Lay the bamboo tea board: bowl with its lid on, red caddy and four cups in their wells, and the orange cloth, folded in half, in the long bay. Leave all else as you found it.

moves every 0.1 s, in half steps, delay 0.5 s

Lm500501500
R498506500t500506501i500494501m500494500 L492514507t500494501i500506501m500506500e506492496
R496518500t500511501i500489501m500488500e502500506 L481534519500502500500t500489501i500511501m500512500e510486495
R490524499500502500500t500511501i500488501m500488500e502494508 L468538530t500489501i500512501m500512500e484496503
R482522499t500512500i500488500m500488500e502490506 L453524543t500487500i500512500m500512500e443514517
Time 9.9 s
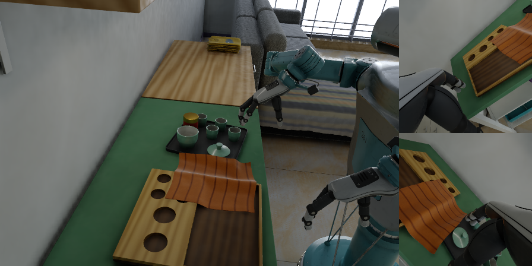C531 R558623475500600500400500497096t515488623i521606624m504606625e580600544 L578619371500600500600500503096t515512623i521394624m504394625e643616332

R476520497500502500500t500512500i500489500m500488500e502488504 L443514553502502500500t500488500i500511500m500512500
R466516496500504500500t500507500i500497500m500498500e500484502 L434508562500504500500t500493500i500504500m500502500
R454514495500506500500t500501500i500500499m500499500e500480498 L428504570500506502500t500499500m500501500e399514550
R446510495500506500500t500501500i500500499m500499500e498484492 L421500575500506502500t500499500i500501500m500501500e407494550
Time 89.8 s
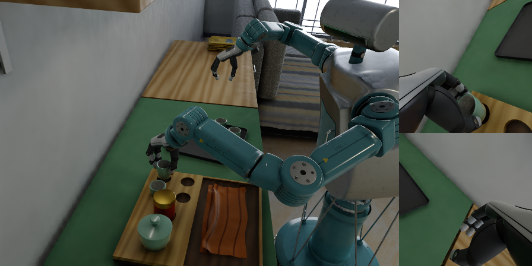C531 R535627575500600500400500509039t515520625i521574625m504574625e609592626 L485649446500600500578500437035t516480625i521430626m504430625e563616396

hold
hold
Lt502481496i499513497m500505499
Lt501493499i500505499m500502499
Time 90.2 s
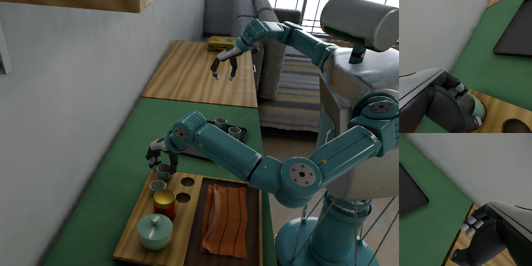C531 R535627575500600500400500509039t515520625i521574625m504574625e608592626 L485652447500600499578500437035t516480625i521430626m504430625e564617396

Lt500501500i500499500m500499500
Lt500501500i500499500m500499500
Lt500502500i500498500m500498500
Lt500502500i500498500m500497500
Lt500505500i500493500m500493500
Lt500508500i500490500m500490500
Lt500505500i499492499
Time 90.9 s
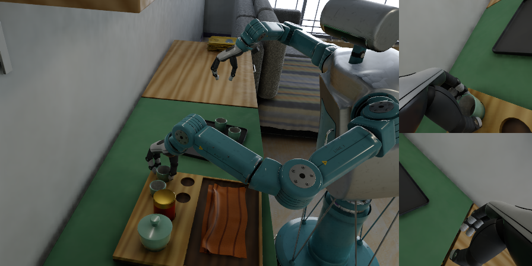C531 R535627575500600500400500509039t515520625i521574625m504574625e609592626 L485654447500600500578500437039t516482625i522428626m504429625e564618396

Lt500502500i499496499
hold
hold
L500496500t500499500
L505476508
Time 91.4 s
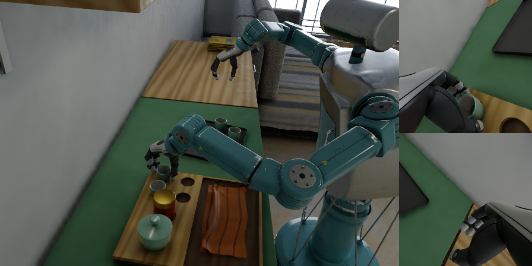C531 R535627575500600500400500509039t515520625i521574625m504574625e609592626 L485654447500600500578500437053t515488625i522420626m504421625e564618396

L513456521
L525456546
L538466568t500501500e492486507
L547480583
L549492587m500499500
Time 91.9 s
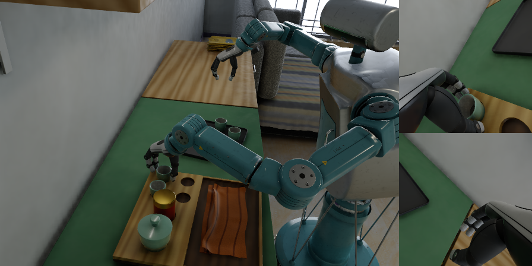C531 R535627575500600500400500509039t515520625i521574625m504574625e609592626 L485654447500600500578500437056t515489625i521418625m504418625e564618396

L551500587
L551500587t500501500i500499500
L551498589
L549500589
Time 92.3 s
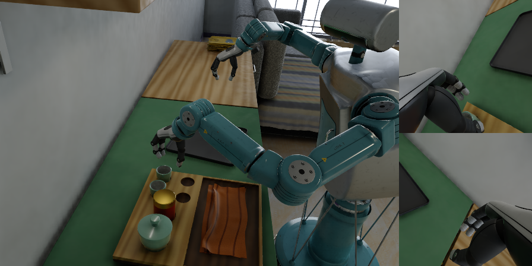C531 R535627575500600500400500509039t515520625i521574625m504574625e609592626 L490645456500600500578500437055t515488625i521418625m504418625e563615397

L549500587500502500500
L551500587e479500553
L551500587e480498557
L549500587
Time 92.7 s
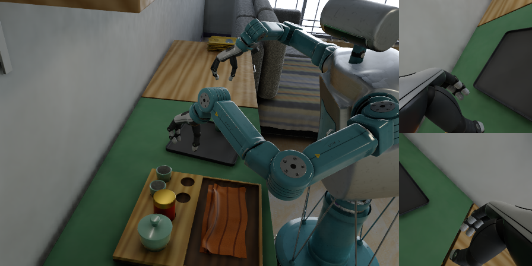C531 R535627575500600500400500509039t515520625i521574625m504574625e609592626 L501644475500600500578500437056t515489625i521418625m504417625e560616403

L549498587
L551500587
L549504587
L545506583
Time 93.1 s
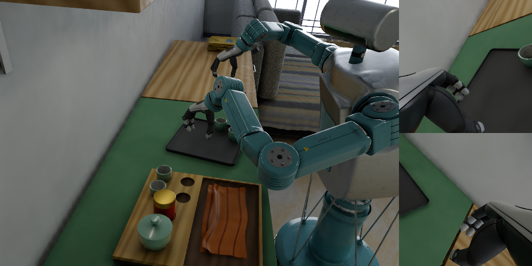C531 R535627575500600500400500509039t515520625i521574625m504574625e608592626 L512644494500600500577500437057t515489625i521417625m504417625e556617413

L536512564
L527518544
L513512521
L504504506
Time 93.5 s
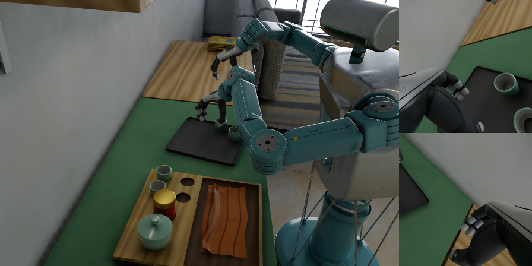C531 R535627575500600500400500509039t515520625i521574625m504574625e608592626 L523644513500600500577500437057t515490625i521417625m504417625e553618428

hold
hold
L500518504e500502500
L500534508
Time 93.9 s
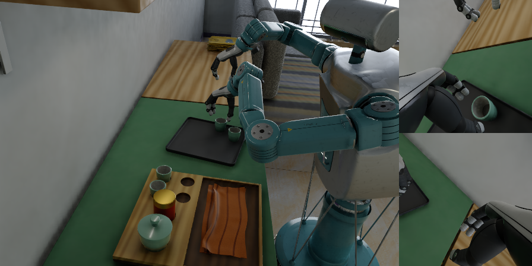C531 R535627575500600500400500509039t515520625i521574625m504574625e608592626 L531646527500600500577500437057t515490625i521417625m504417625e553619441

L500540506
L500536502
L500522500
hold
hold
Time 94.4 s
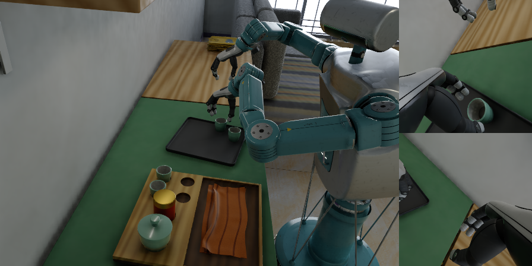C531 R535627575500600500400500509039t515520625i521574625m504574625e608592626 L532648529500600500577500437057t515490625i521417625m504417625e553620442

Lt500498500i500503500m500503500
Lt500495500i500505500m500505500
Li500505500
Lt500495500i500505500m500505500
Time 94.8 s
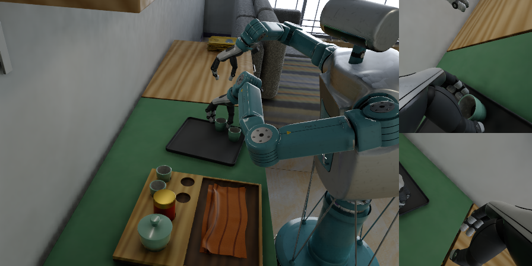C531 R535627575500600500400500509039t515520625i521574625m504574625e608592626 L531655529500600500577500437057t515490625i521417625m504417625e554623442

Lt500496500i500505500m500505500
Lt500496500i500505500m500505500
Lt500496500i500504500m500505500
Lt500496500i500504500m500505500
Lt499500500i501500500m500505500
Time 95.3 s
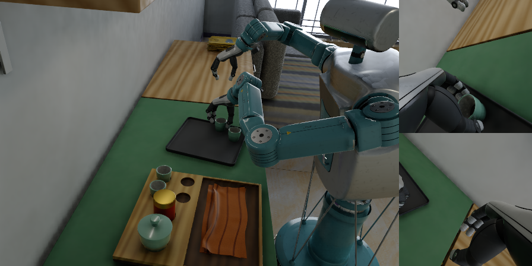C531 R535627575500600500400500509039t515520625i521574625m504574625e608592626 L531656529500600500577500437050t515486625i521421625m504421625e554623442

Lt500498499m501500500
Lt500489498i500505499m500502499
Lt501479496i499511498m500504498
Lt502476494i499515496m500508497
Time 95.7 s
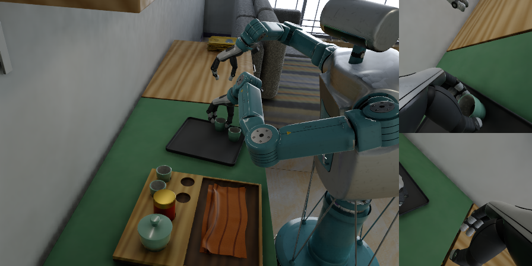C531 R535627575500600500400500509039t515520625i521574625m504574625e608592626 L531655529500600500577500437040t516482625i521426625m504427625e554623442

hold
Lt502477494i499516496m501510497
hold
hold
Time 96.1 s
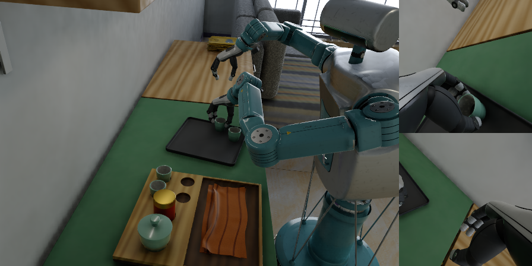C531 R535627575500600500400500509039t515520625i521574625m504574625e608592626 L531655529500600500577500437037t515480624i521427625m504428625e554623442

L498474494
L495446484
L487438457
L478446429500502500500
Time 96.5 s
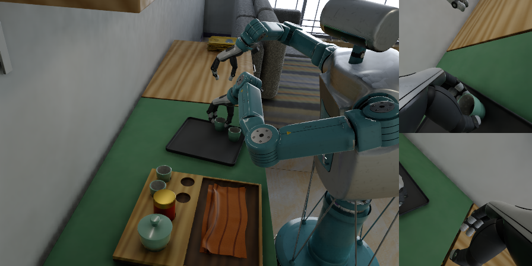C531 R535627575500600500400500509039t515520625i521574625m504574625e608592626 L531656529500600500577500437035t516479624i521428625m504429625e554623442

L474466408500506500500
L470486400498508498500e508490406
L470496398498508498500
L470498398500508500500
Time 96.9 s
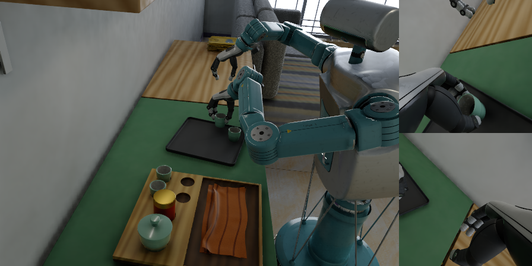C531 R535627575500600500400500509039t515520625i521574625m504574625e608592626 L531648527500600500577501437035t516479624i521428625m504429625e553621441

L470500398500510500500
L468500398500510500500
L468502398500510500500
L470502398500512500500
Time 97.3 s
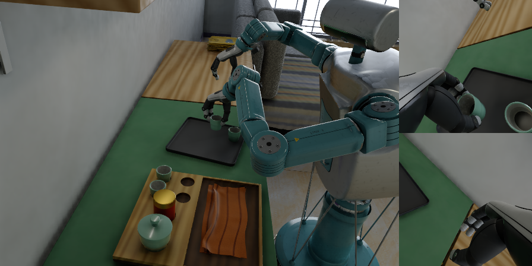C531 R535627575500600500400500509039t515520625i521574625m504574625e609592626 L525642507500600500574500433035t516479624i521428625m504429625e553617424

L470500398498512498500
L470498398498510498500
L470500398500510500500e535484448
L468500398500510500500
